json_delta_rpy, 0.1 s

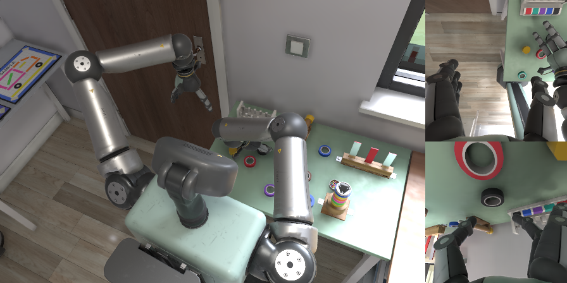R 579 69 62, 58 -20 -79, 33 94 1, 66, tips 0 -46 145, 23 100 132, 0 37 146, -23 100 132. L 507 321 272, 0 0 -100, 0 -100 0, 126, tips 0 76 145, 23 -74 147, 0 -74 147, -23 -74 147. Base. Camera -163 -256 1250, 45 35 -82, 49 -87 -10

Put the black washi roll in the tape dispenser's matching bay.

{"right": {"grip": 0.51, "index": {"index_x": 0.0, "index_y": -1.1, "index_z": 0.8}, "ring": {"ring_x": 0.0, "ring_y": -1.1, "ring_z": 0.8}}}
